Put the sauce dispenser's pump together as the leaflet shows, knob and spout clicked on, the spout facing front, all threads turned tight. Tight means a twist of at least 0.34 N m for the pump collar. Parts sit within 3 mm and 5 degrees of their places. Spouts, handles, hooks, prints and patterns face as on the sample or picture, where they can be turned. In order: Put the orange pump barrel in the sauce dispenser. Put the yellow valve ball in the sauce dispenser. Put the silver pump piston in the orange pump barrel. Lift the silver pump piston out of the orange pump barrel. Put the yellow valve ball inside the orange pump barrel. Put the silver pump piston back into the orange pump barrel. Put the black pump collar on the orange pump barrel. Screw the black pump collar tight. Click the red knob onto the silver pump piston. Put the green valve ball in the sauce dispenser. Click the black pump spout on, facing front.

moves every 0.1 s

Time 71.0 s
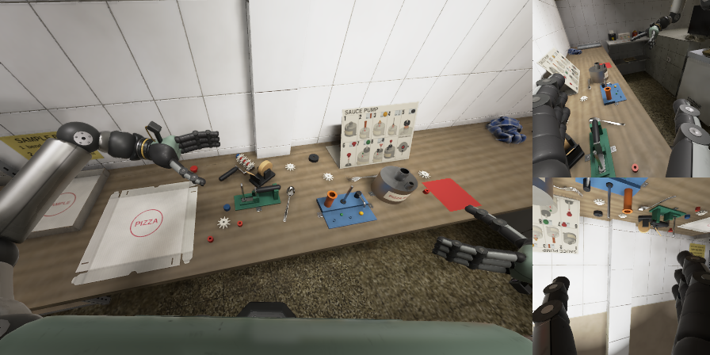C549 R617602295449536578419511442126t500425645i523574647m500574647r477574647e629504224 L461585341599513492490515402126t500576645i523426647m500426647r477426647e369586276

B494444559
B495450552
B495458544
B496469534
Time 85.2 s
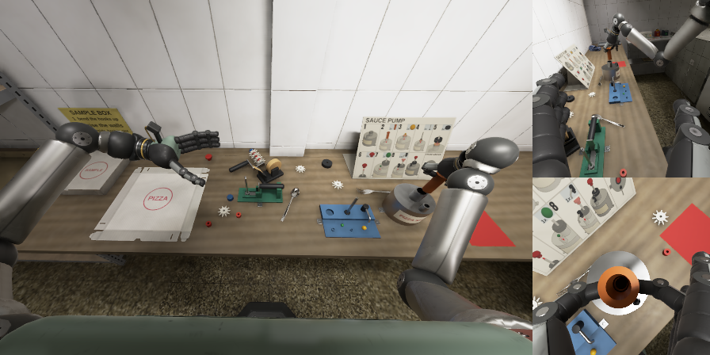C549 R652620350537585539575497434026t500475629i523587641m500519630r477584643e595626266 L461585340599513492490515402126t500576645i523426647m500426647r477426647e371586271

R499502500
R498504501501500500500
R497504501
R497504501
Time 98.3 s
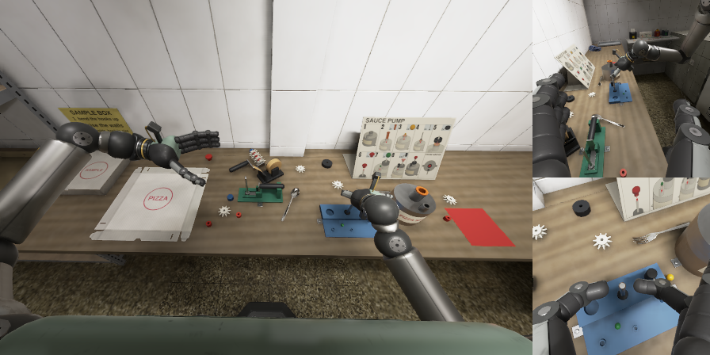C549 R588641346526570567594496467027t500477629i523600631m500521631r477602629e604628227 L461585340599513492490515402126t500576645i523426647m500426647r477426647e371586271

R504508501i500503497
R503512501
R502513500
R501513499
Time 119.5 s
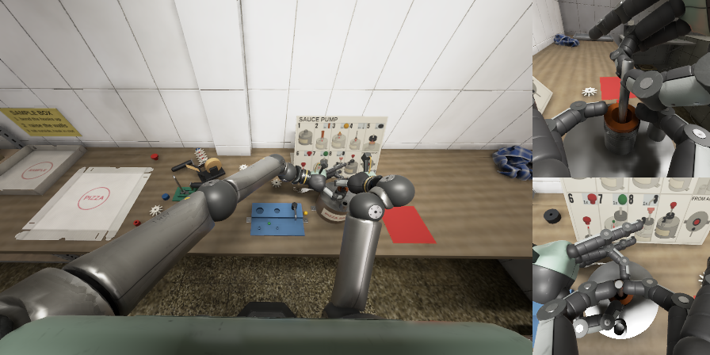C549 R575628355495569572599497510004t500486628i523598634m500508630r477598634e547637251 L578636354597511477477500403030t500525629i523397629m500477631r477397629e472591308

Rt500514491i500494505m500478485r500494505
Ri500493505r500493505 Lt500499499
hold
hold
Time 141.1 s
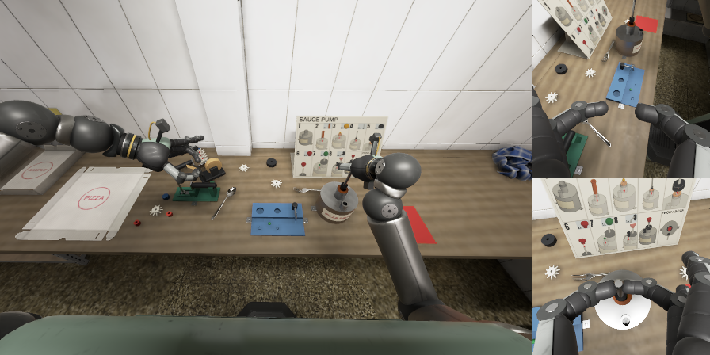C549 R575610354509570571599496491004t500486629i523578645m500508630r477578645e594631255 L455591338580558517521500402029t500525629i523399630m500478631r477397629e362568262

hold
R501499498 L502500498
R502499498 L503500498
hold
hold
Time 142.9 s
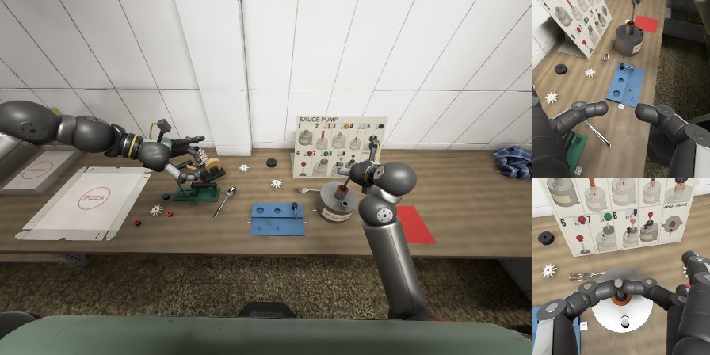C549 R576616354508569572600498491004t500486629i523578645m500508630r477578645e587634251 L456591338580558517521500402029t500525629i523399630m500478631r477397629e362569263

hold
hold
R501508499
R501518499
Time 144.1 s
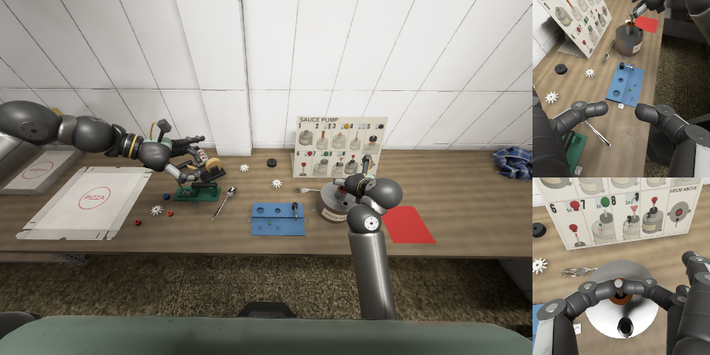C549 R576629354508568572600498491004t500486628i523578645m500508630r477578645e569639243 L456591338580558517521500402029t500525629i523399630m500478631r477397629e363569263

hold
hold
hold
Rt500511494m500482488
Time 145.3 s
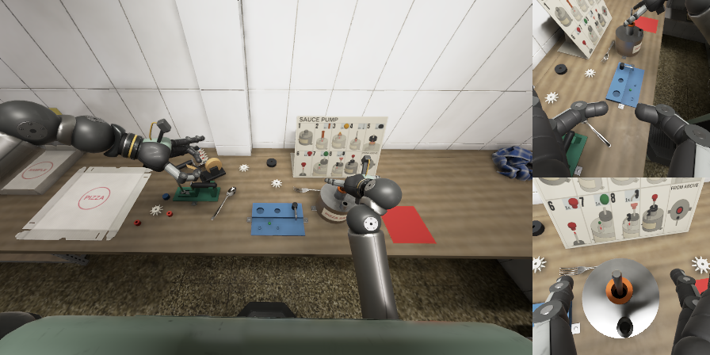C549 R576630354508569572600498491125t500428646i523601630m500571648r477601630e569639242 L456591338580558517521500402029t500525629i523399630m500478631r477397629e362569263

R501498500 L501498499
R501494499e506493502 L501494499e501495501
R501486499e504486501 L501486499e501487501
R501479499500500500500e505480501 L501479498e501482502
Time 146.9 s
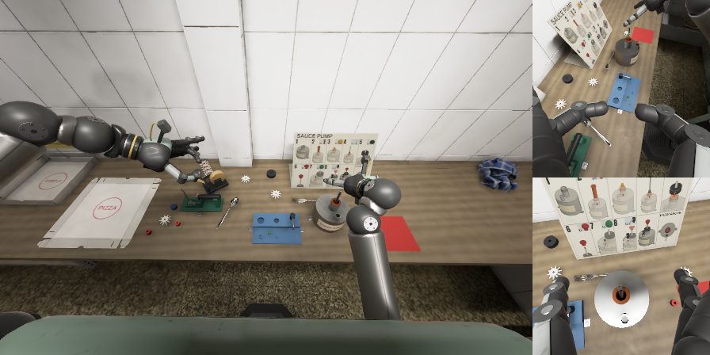C549 R576630354509569572600497491126t500424645i523602630m500573647r477602629e571639242 L456591338580558517521500402029t500525629i523399630m500478631r477397629e362569263

hold
R501499499 B500501500
B501506500
B503515500
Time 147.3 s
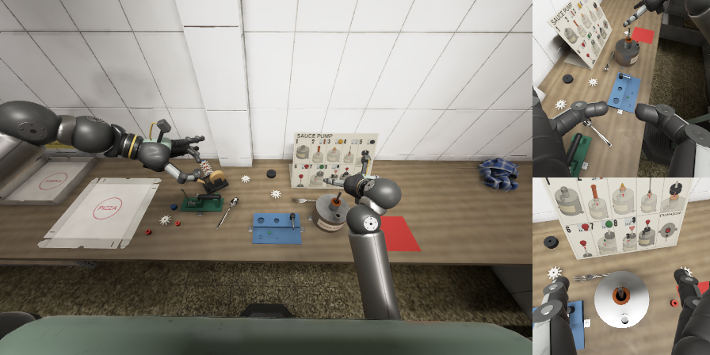C549 R576630354508569572600498491126t500424645i523602630m500573647r477602629e570639242 L456591338580558517521500402029t500525629i523399630m500478631r477397629e361568263

B506524500
B508533500
B509540500
B511547500
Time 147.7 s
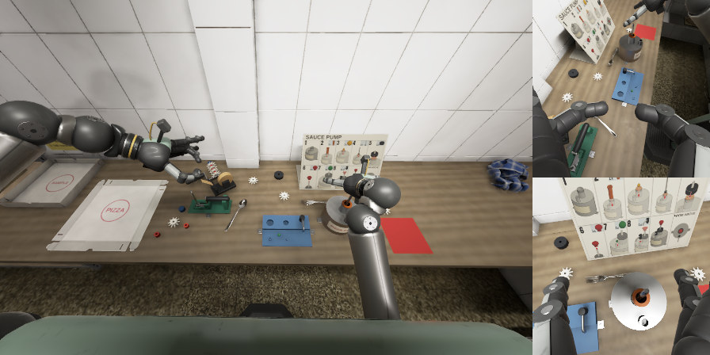C549 R576630354508569572600498491126t500424645i523602630m500573647r477602629e570639242 L455591338580558517521500402029t500525629i523399630m500478631r477397629e361569263

B512552500
B513556500
B513559500
B514561500
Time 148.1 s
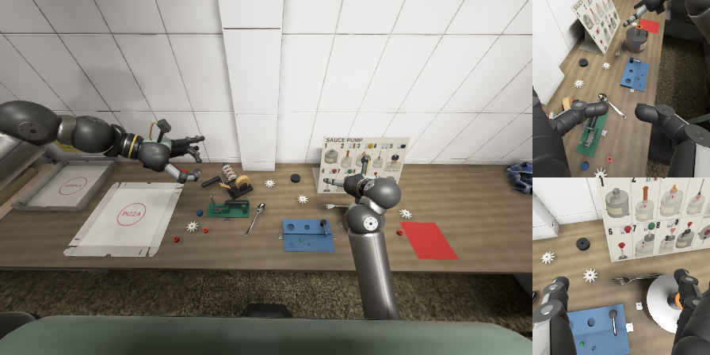C549 R576630354508569572600497491126t500424645i523602630m500573647r477602629e571639242 L456591338580558517521500402029t500525629i523399630m500478631r477397629e362568263

B514564500
B514563500
B514562501
B513558500
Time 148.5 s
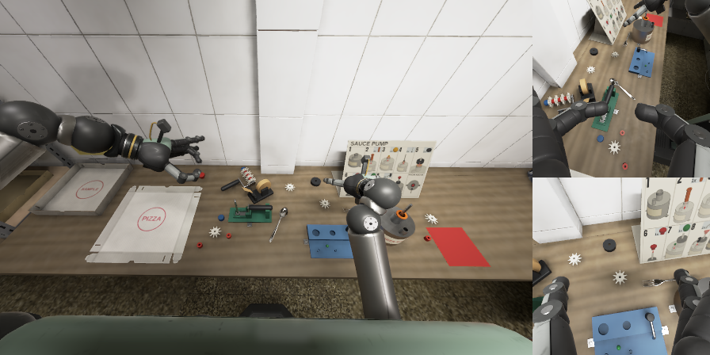C549 R576630354509569572600497491126t500424645i523602630m500573647r477602629e568639243 L456591338580558517521500402029t500525629i523399630m500478631r477397629e359568263

B512555500
B511549500
B510543500
B509536500
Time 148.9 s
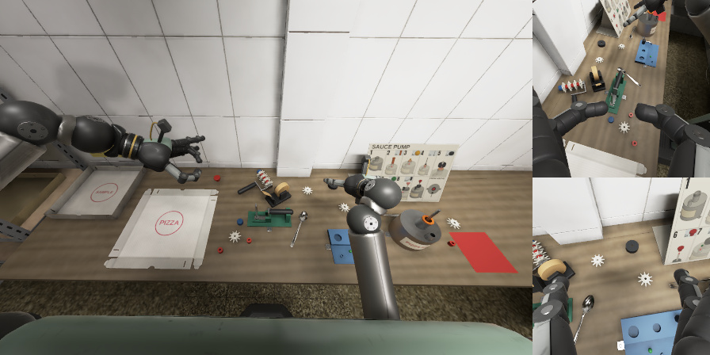C549 R577629354509569572600497491126t500424645i523602630m500573647r477602629e571639242 L456591338580558517521500402029t500525629i523399630m500478631r477397629e363569263

B507529500
B505520500
B502511500
hold
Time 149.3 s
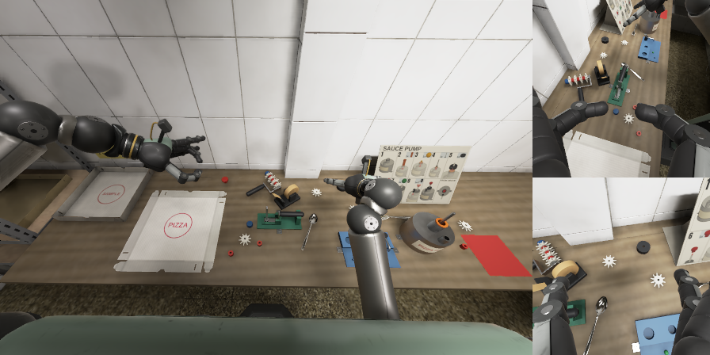C549 R577629354509569571600497491126t500424645i523602630m500573647r477602629e572639241 L457591337580558516521499402029t500525629i523399630m500478631r477397629e364569262

hold
hold
hold
hold
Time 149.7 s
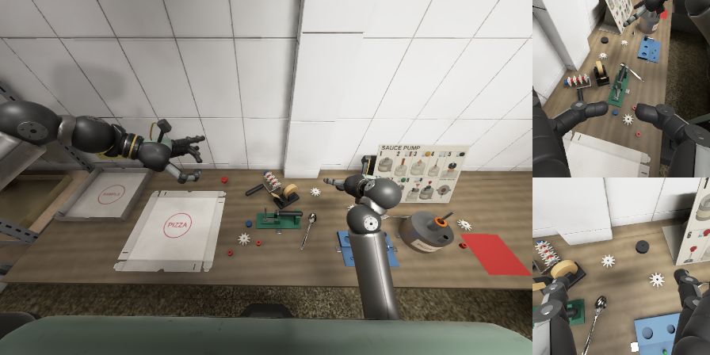C549 R576630354508569572600498491126t500424645i523602630m500573647r477602629e570639242 L456591338580558517521500402029t500525629i523399630m500478631r477397629e361569263

hold
hold
hold
hold
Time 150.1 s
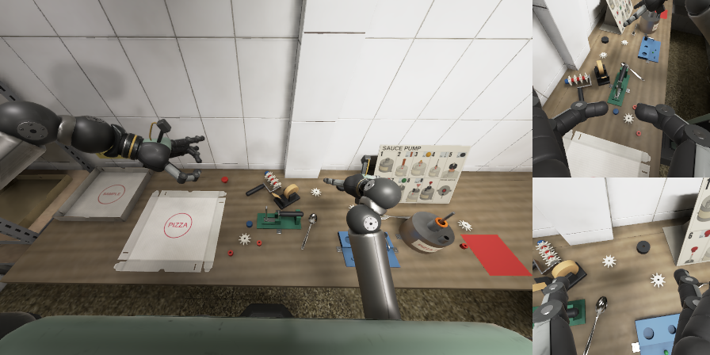C549 R576630354509569572600497491126t500424645i523602630m500573647r477602629e571639242 L456591338580558517521500402029t500525629i523399630m500478631r477397629e362568262

hold
R507507508499501500500t500503500m500498500
R513515518498503500500t500506500m500494500
R518523526498505501500t500509500m500491500
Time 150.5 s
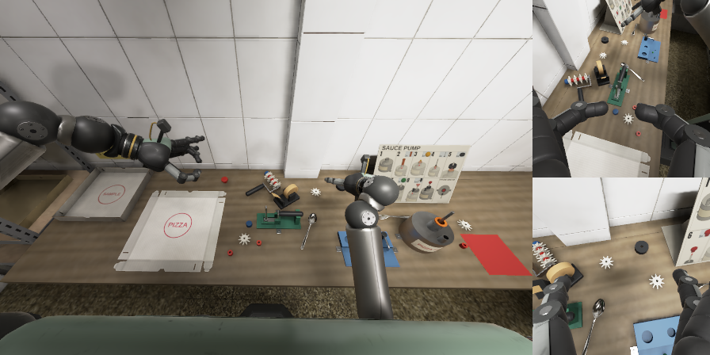C549 R578633358510570570599497489125t500428645i523602629m500570647r477602629e565639246 L456591338580558517521500402029t500525629i523399630m500478631r477397629e362568263

R522531530497506501500t500510499m500490499
R522536530496507501500t500510499m500490499
R524538531496508501500t500508499m500490499
R525538530496508501500t500507500m500490500
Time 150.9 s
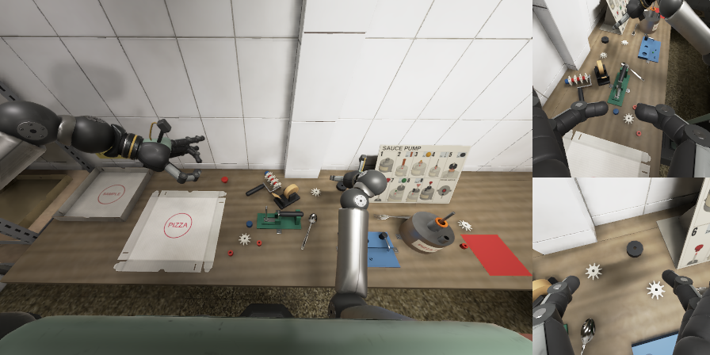C549 R588648372515575565598498479100t500439645i523602629m500557647r477602629e552636257 L456591338580558517521500402029t500525629i523399630m500478631r477397629e362568262

R524538530496508501500t500506500m500490500
R523539530496509501500t500507500m500489500
R522539530496508501500t500508500m500495500
R522539529496508501500t500509500m500495500
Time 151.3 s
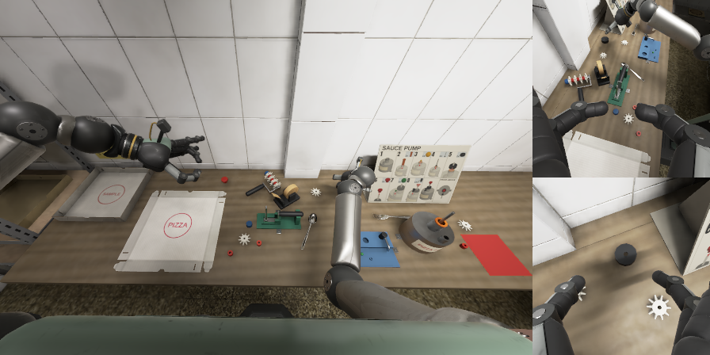C549 R597666386521579557595498468082t500446645i523602629m500545646r477602629e552631271 L456591338580558517521500402029t500525629i523399630m500478631r477397629e362568262

R521539528496508501500t500509500
R520539525497507501500t500500501m500493500
R518536521498506501500t500508500i500497503m500481498r500497503
R512528512498504501500t500499500i500501500m500501500r500501500
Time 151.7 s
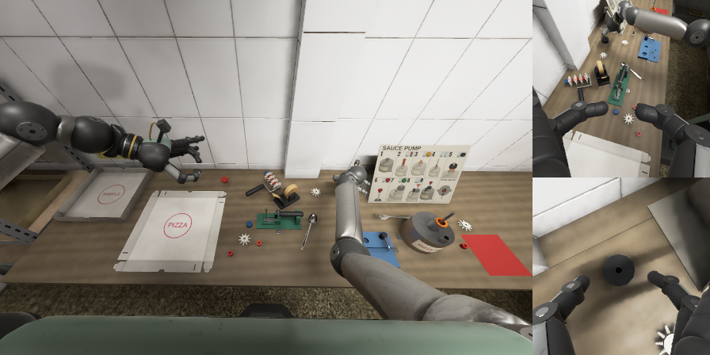C549 R603681396524582551592498460071t500451645i523602630m500540646r477602629e558622285 L456591337580558517521500402029t500525629i523399630m500478631r477397629e362568262

R507520505499502500500t500503499
R504510500t500502500m500509501
R502502499t500502500i500501499m500504500r500501499
hold
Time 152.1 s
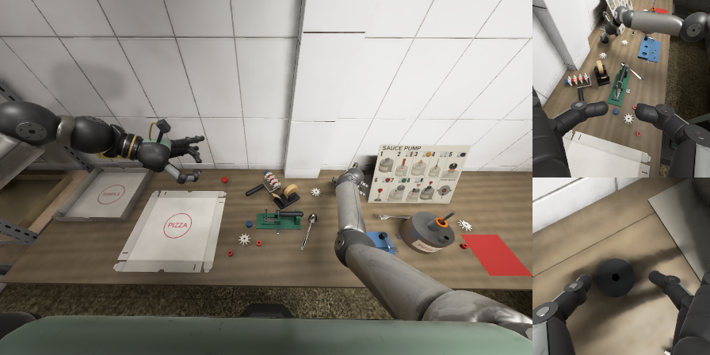C549 R605689398525583549591497458069t500455645i523601631m500542647r477601631e560620288 L456591337580558517521500402029t500525629i523399630m500478631r477397629e362568262

hold
hold
hold
hold
R502499499
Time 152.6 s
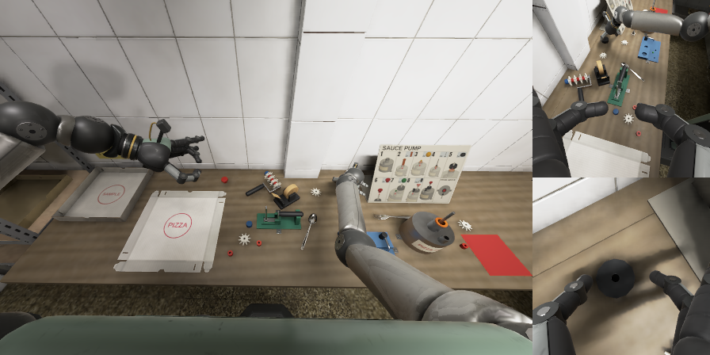C549 R606689399526583549591497458070t500455645i523601631m500543647r477601630e561620288 L456591337580558517521500402029t500525629i523399630m500478631r477397629e362568262

hold
hold
hold
R500500499
R498502500
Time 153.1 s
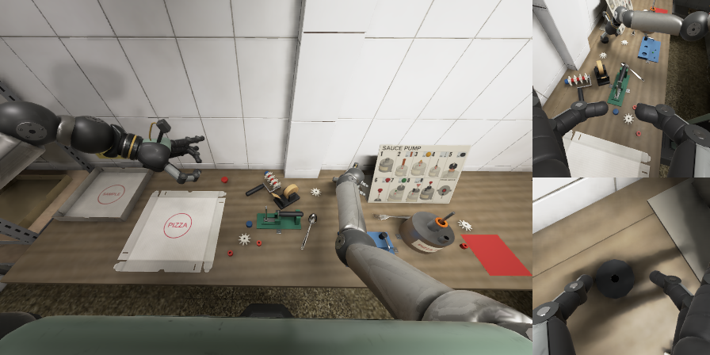C549 R606689399526583549591497458070t500455645i523601631m500543647r477601630e561620289 L456591337580558517521500402029t500525629i523399630m500478631r477397629e362568262

R497503501
R497502502
R497502501
R498504500
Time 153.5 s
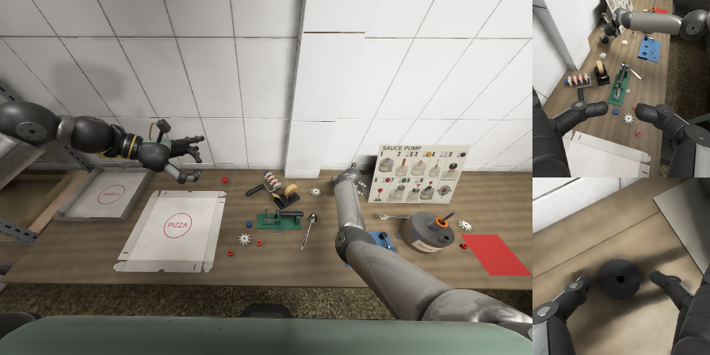C549 R604690400526583549591497458070t500455645i523601631m500543647r477601630e561619290 L456591337580558517521500402029t500525629i523399630m500478631r477397629e362568262

R499505499
R501505499
R501505499
R501505499
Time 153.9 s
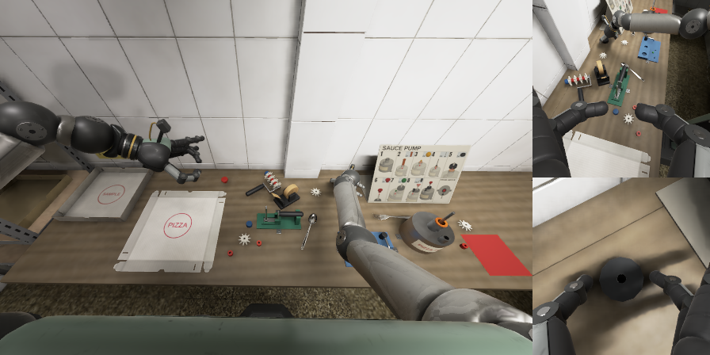C549 R604693400526583549591497458070t500455645i523601631m500543647r477601630e561618291 L456591337580558517521500402029t500525629i523399630m500478631r477397629e362568262

R501504499
R501503499
R500501498
hold
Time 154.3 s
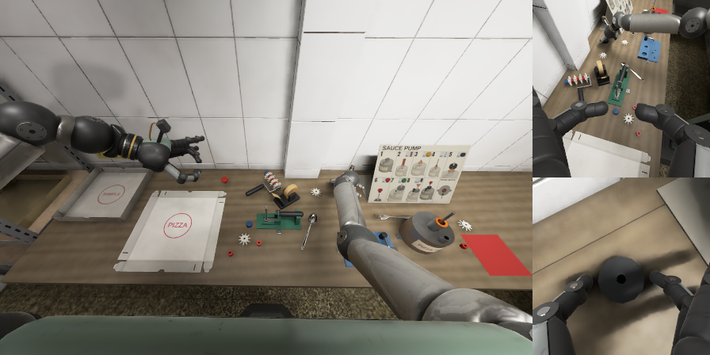C549 R604695400526583549591497458070t500455645i523601631m500543647r477601630e562618291 L456591337580558517521500402029t500525629i523399630m500478631r477397629e362568262

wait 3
Rt500501500m500498500
Rt500505500m500495500
hold
Rm500495500
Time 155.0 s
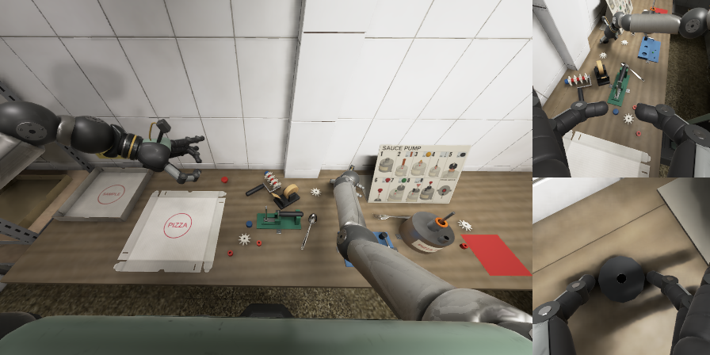C549 R604695400526583549591497458063t500458645i523601631m500539647r477601630e562618291 L456591337580558517521500402029t500525629i523399630m500478631r477397629e362568262

Rt500505500m500495500
Rt500505500m500495500
Rt500505500m500495500
Rt500505500m500495500
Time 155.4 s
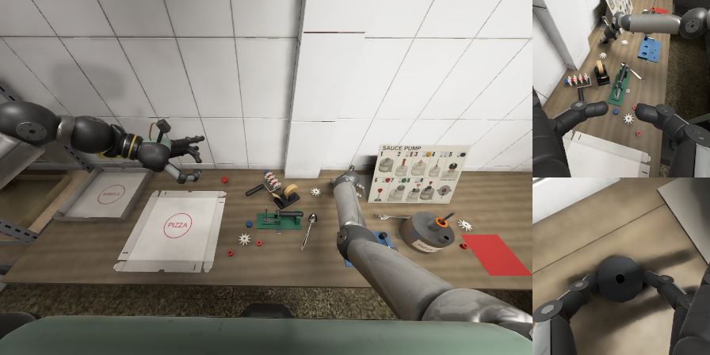C549 R604695400526583549591497458052t500463645i523601631m500533647r477601630e562618291 L456591337580558517521500402029t500525629i523399630m500478631r477397629e362568262

Rt500505500m500495500
Rt500504499i500501499m500494499r500501499
Rt500509498i500498501m500486497r500498501
Rt500515496i500495504m500477493r500495504
R501498499t500515496i500493505m500476493r500493505
R501490499t500517496i500495504m500476493r500495504
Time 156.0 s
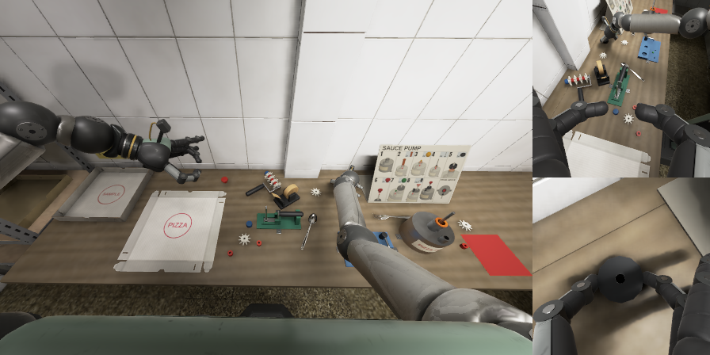C549 R604695400526583549591497458049t500465645i523593637m500532646r477593637e562618291 L456591337580558517521500402029t500525629i523399630m500478631r477397629e362568262

R501480499i500497502r500497502
R501469498i500499501r500499501
R501460497500501500500e497503496
R502455496i500498501r500498501e500502497
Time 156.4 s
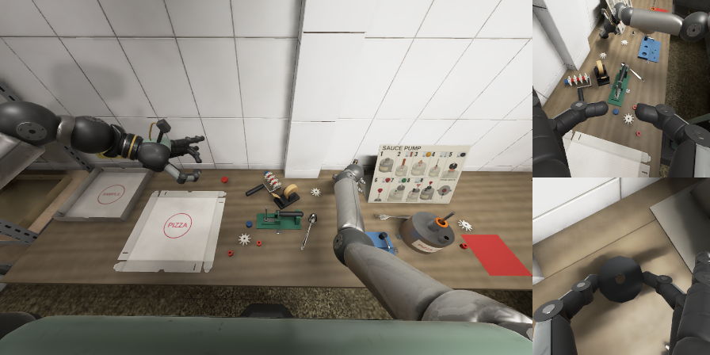C549 R604684400526583550591497458049t500465645i523590639m500532646r477590639e559620288 L456591337580558517521500402029t500525629i523399630m500478631r477397629e362568262

R506454494500502500500e502501499
R515458485500504500500
R522461477500505500500i500497502r500497502
R527466472500506500500
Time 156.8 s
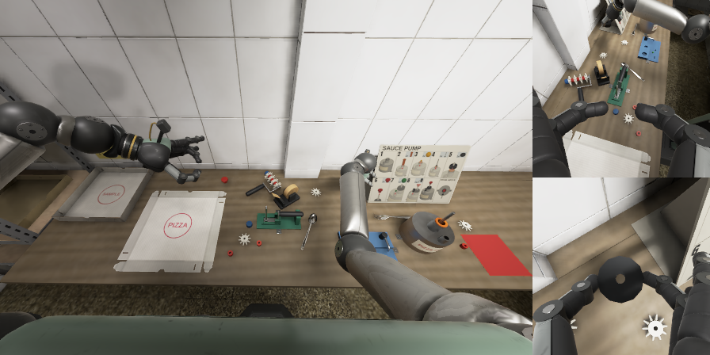C549 R609664394528583548588497453049t500465645i523587641m500532646r477587641e561622285 L456591337580558516521500402029t500525629i523399630m500478631r477397629e362568262

R530470469500507500500
R532474467500507500500
R534476466499507500500
R534479465499507500500i500501499r500501499
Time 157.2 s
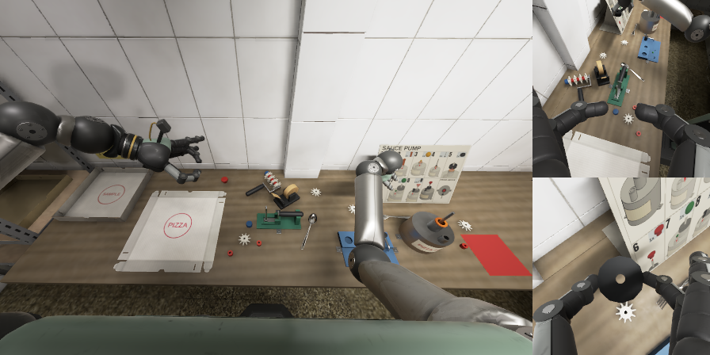C549 R623652380533583545583498444049t500465645i523585642m500532646r477585642e571626280 L456591337580558517521500402029t500525629i523399630m500478631r477397629e362568262

R534481465500507500500e534504484
R535482464500507500500i500500499r500500499
R534482464500507500500i500498501r500498501
R534484464500507500500i500496502r500496502
